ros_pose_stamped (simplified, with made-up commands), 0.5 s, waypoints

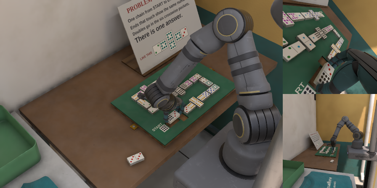R 372 -40 53, 0 0 -100, 1 -100 0, 49, tips 13 9 104, 17 70 105, 3 71 105. Base. Camera -162 646 1017, 51 -50 -70, -70 -71 0
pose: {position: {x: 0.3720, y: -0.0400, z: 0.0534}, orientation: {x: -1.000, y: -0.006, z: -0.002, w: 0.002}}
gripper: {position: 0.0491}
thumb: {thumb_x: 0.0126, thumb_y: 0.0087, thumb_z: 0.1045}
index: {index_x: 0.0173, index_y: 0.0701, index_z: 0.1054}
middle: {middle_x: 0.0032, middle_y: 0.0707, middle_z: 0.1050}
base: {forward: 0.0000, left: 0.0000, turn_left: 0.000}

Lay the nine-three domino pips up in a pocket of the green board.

pose: {position: {x: 0.3709, y: -0.0426, z: 0.0386}, orientation: {x: -1.000, y: 0.000, z: -0.002, w: 0.002}}
gripper: {position: 0.0342}
thumb: {thumb_x: 0.0136, thumb_y: 0.0215, thumb_z: 0.1033}
index: {index_x: 0.0175, index_y: 0.0620, index_z: 0.1052}
middle: {middle_x: 0.0033, middle_y: 0.0666, middle_z: 0.1050}
base: {forward: -0.0002, left: 0.0001, turn_left: 0.000}
